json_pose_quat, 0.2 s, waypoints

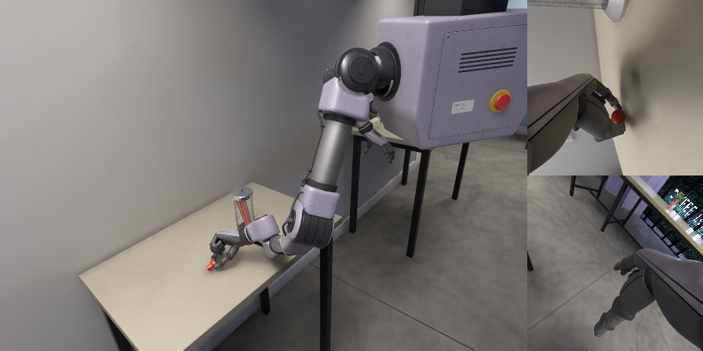R 587 -185 134, 6 1 -100, -56 -82 -4, 96, tips 15 -12 123, 26 105 124, 5 106 125, -16 106 122, -40 102 103. L 235 594 20, -33 74 -59, -91 -41 0, 12, tips 14 -26 124, 22 -62 126, 5 -44 65, -12 -41 57, -27 -39 53. Base. Camera -656 560 763, 88 -16 -45, -21 -97 -8
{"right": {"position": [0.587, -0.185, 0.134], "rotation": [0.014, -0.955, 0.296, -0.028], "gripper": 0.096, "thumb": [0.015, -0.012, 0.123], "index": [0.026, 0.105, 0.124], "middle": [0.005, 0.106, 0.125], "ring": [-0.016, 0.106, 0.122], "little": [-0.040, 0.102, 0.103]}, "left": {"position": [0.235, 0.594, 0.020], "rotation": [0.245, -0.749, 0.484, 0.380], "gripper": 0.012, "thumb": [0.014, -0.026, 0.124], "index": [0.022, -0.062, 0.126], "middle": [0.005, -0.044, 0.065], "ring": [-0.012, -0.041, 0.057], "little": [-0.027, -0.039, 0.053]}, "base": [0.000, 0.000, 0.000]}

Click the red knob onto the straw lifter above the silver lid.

{"left": {"position": [0.235, 0.594, 0.029], "rotation": [0.247, -0.752, 0.479, 0.379], "gripper": 0.000, "thumb": [0.017, -0.039, 0.121], "index": [0.021, -0.050, 0.122], "middle": [0.005, -0.045, 0.063], "ring": [-0.011, -0.041, 0.057], "little": [-0.027, -0.040, 0.051]}}
